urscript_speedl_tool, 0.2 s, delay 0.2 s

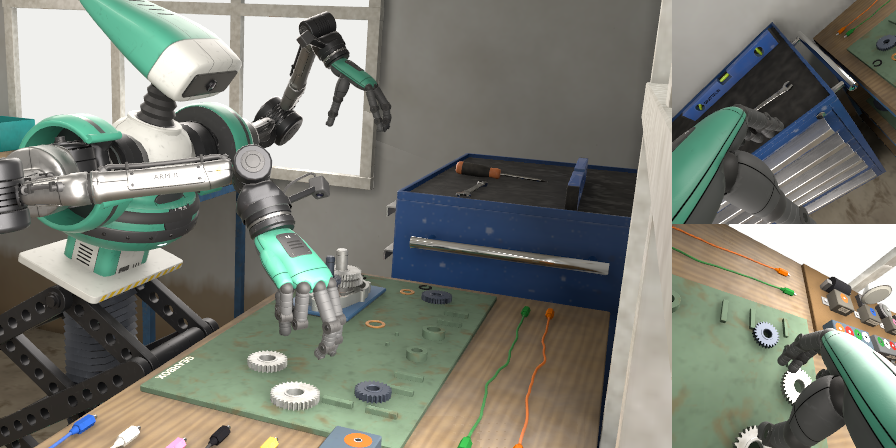R -22 358 895, -1 100 1, 66 1 -75, 65, tips 15 7 124, 24 86 125, 7 86 125, -10 40 66, -22 39 60. L 49 156 1607, 0 100 0, -92 0 39, 96, tips 15 12 123, 21 -106 124, 4 -106 125, -13 -107 122, -28 -104 102. Base. Camera 422, 1 23 97, 100 -5 0

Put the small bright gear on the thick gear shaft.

speedl(in_tool([-0.061, 0.062, 0.006, 0.00, 0.00, 0.03]), a=5) # right
rq_move(83) # right
set_thumb([0.000, 0.000, 0.000]) # right
set_index([0.000, 0.000, 0.000]) # right
set_middle([0.000, 0.000, 0.000]) # right
set_ring([0.000, 0.000, 0.000]) # right
set_little([0.000, 0.000, 0.000]) # right
speedl(in_tool([0.000, 0.000, 0.000, 0.00, 0.00, 0.00]), a=5) # left
rq_move(0) # left
set_thumb([0.000, 0.000, 0.000]) # left
set_index([0.000, 0.000, 0.000]) # left
set_middle([0.000, 0.000, 0.000]) # left
set_ring([0.000, 0.000, 0.000]) # left
set_little([0.000, 0.000, 0.000]) # left
set_base([0.000, 0.000, 0.00])
